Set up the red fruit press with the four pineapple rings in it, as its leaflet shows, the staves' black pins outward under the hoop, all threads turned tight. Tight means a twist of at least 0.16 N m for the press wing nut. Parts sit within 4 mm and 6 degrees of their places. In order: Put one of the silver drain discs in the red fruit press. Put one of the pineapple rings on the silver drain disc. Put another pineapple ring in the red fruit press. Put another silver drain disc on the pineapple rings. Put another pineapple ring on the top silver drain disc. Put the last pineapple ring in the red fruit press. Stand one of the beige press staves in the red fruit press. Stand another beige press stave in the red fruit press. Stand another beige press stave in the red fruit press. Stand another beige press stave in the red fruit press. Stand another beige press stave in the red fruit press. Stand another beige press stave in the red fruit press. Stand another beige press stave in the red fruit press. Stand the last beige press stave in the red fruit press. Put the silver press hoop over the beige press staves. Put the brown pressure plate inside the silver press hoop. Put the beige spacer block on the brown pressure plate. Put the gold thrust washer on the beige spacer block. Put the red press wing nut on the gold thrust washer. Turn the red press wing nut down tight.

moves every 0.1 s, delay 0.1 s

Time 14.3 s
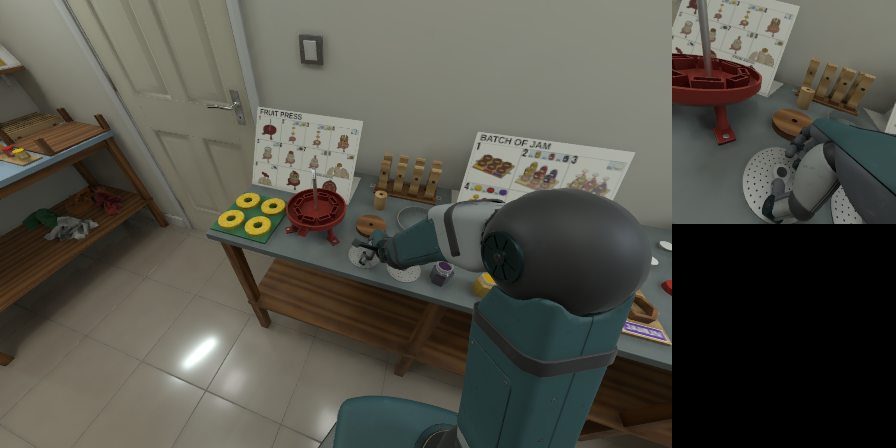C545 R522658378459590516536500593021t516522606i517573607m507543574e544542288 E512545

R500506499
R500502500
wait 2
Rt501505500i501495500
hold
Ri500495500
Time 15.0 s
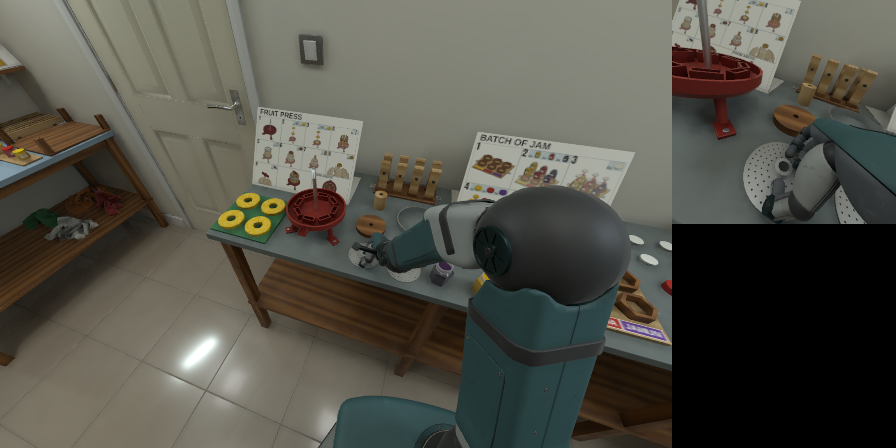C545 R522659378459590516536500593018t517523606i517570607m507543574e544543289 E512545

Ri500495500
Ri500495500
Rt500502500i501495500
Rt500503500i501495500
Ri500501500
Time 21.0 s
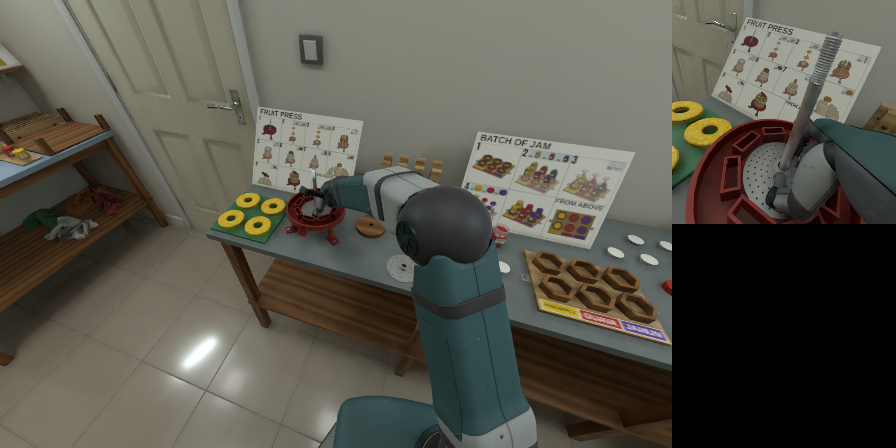C545 R483641412456590509518499598010t517529607i518564608m507545563e531554305 E512545

Rt500502499i500498499
Rt500499500i500501500
Rt500496501i500503500
Rt499494500i499505499
Rt499494500i499506499m500499505
Rt500498499i500504499m500499506
Ri500501500m500500506
Rm500500506
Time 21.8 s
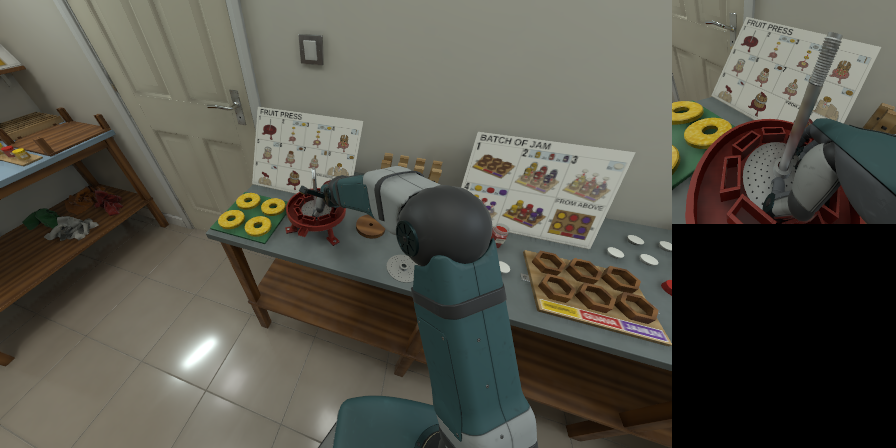C545 R483641412456590509518499598019t517523607i517570607m507544568e531554305 E512545

Rt500501500m500500505
Rm500499504
hold
hold
R500491499
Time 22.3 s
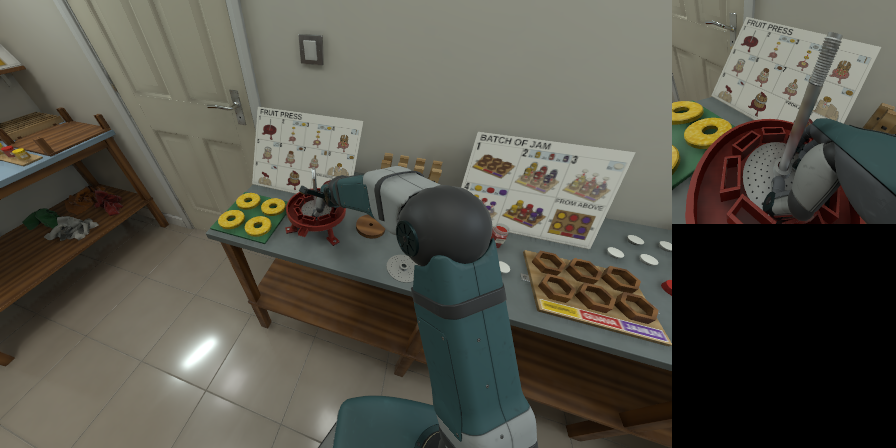C545 R483641412456590509518499598017t517524606i517570608m507543574e531554305 E512545

R500479499
R500465500
R500455500
R500445500
R500440500
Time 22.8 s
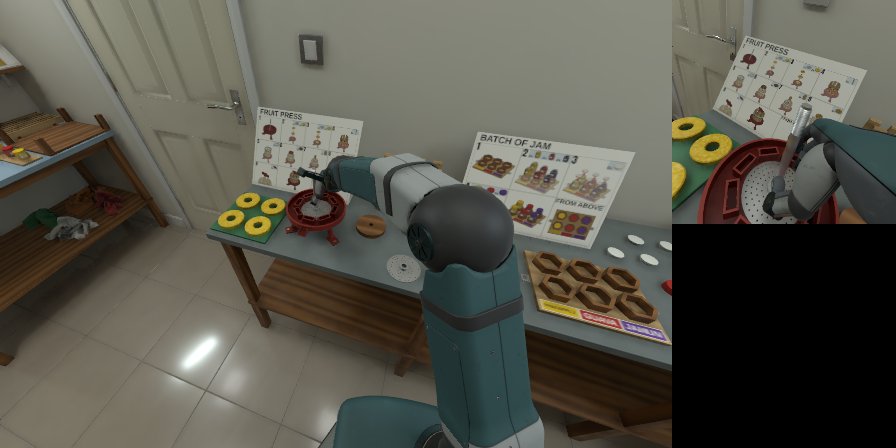C545 R483621412456590509518499598017t517524606i517570608m507543574e533549299 E512545

R500438500
R500440499
R502447494
R504457489
R505473486
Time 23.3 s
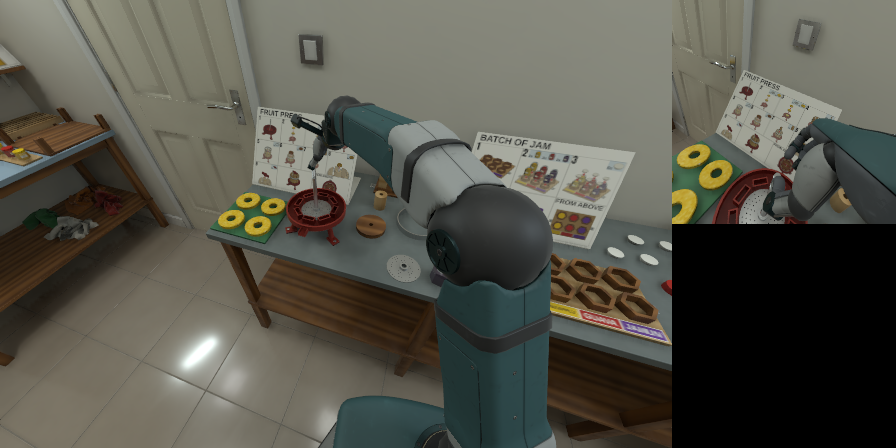C545 R485589408456590509518499598017t517524606i517570608m507543574e536545292 E512545

R505489485
R502498490
hold
hold
hold
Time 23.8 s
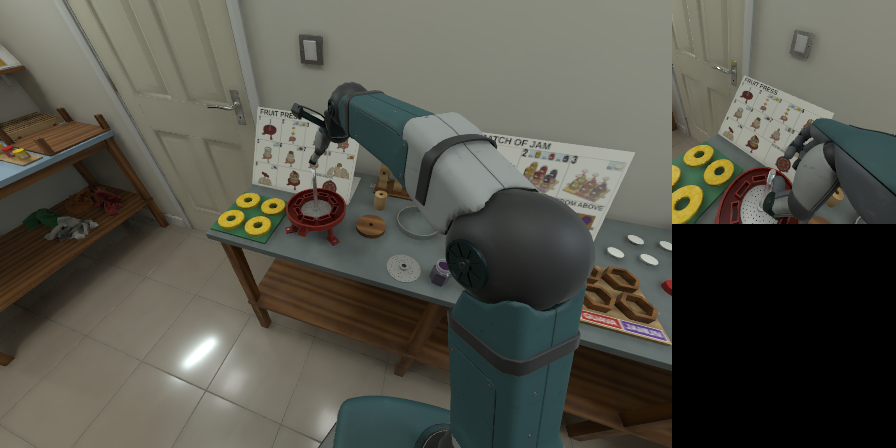C545 R486588405456590509518499598017t517524606i517570608m507543574e537543288 E512545

hold
B500500504
B499500512
B498500522
B498500531
B497500539
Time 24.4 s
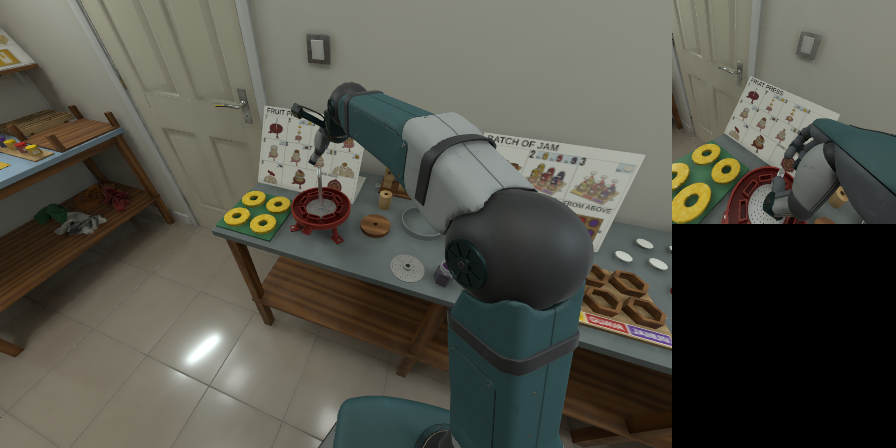C545 R485588405456590508518499598017t517524606i517570608m507543574e536543288 E512545

R500500500 B496500546
R499499499 B496500554
B496500560
B495500566
R500500499 B494500571
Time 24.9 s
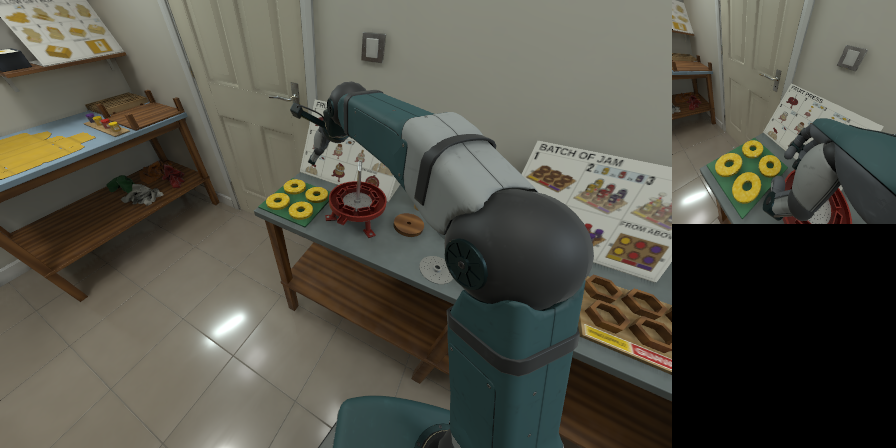C545 R485588405456590508518500598017t517524606i517570608m507543574e537543288 E512545

R499500499500499500500 B494500575
B494500579
R500500500500500500500 B494500581
B494499582
B493499583
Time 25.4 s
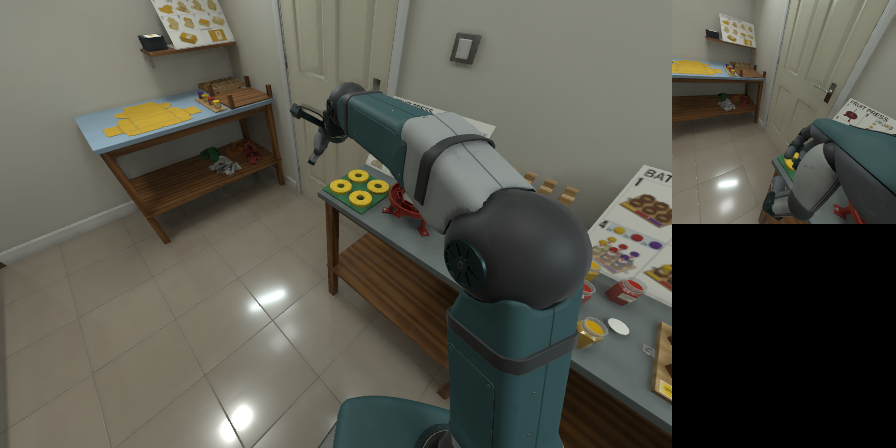C545 R485588405456590508517499598017t517524606i517570608m507543574e535543288 E512545

B493499582
B494500581
B494499579
B494500575
B495500569
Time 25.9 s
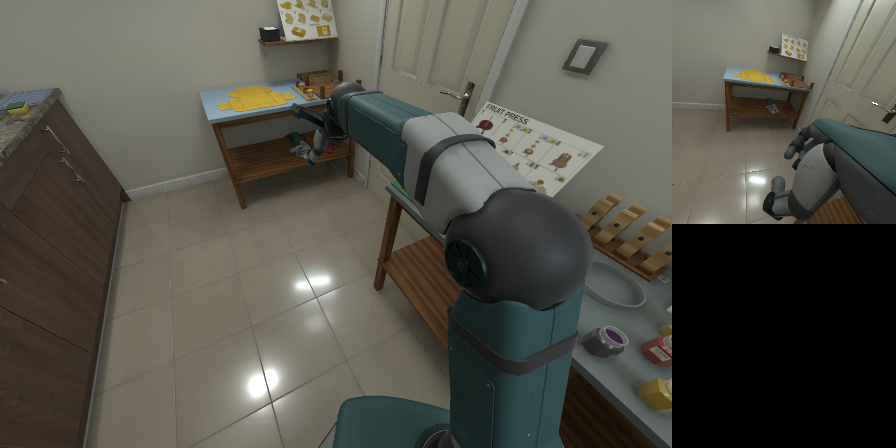C545 R485588405456590508517499598017t517524606i517570608m507543574e536543288 E512545

B495500564
B495500559
B496500553
R501500500 B497500545
B497500537
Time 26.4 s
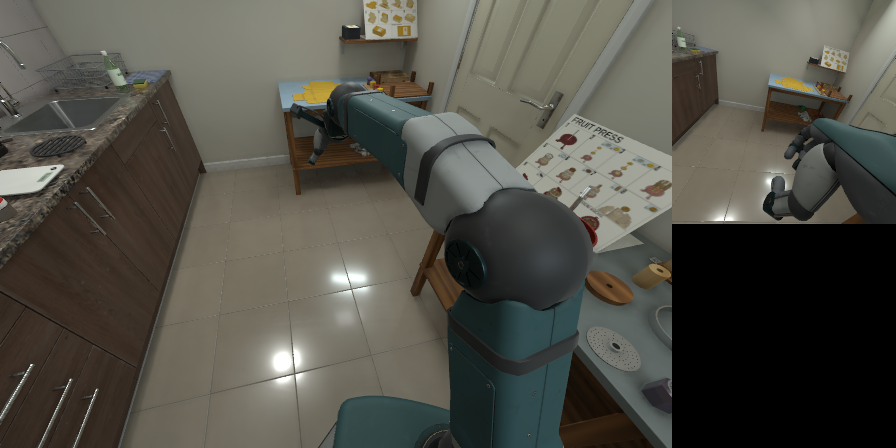C545 R485588405457590508517499598017t517524606i517570608m507543574e536543288 E512545

B498500528
R500499500 B498500520
R501500501 B499500511
R501500500 B502500501
R501500500 B509500490
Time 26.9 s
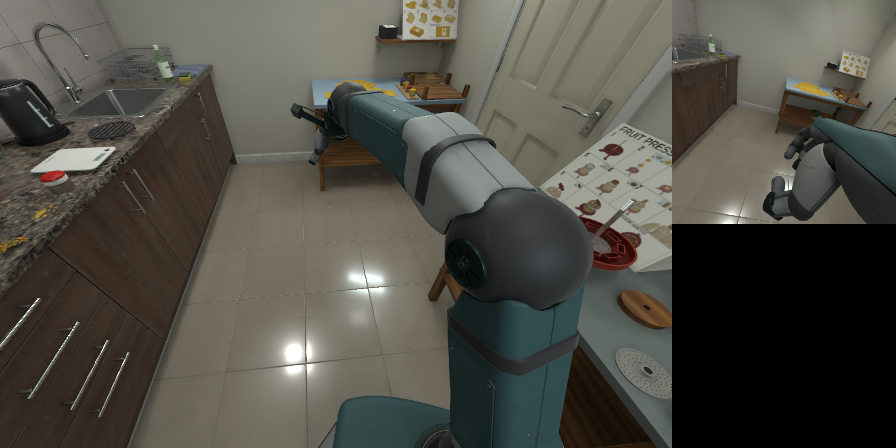C545 R486588405457590508518499598017t517524606i517570608m507543574e537543289 E512545

B518499479
R501501502 B528499468
R501500502 B538498460
R501500501 B547498451
B554497443
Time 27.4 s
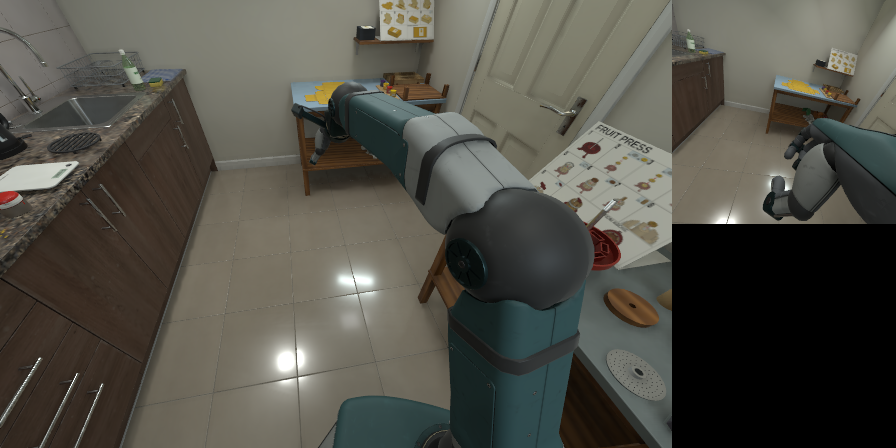C544 R486588405457590509518499598017t517524606i517570608m507543574e537543289 E512545

R501501501 B560496437
R501500501 B564496433
B567496431
B568495428
B568495429
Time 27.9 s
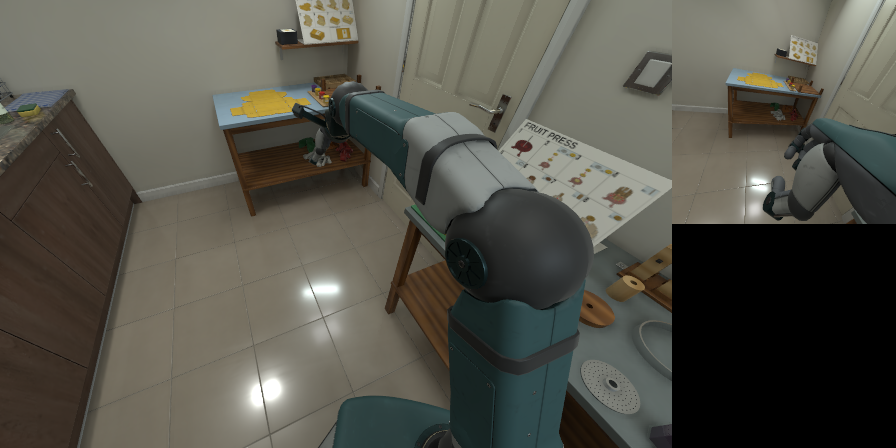C545 R486588405457590509518499598017t517524606i517570608m507543574e540543292 E512545

B566496433
R501499499500500500500 B562496437
R501499499 B556496440
B550497448
B542498458
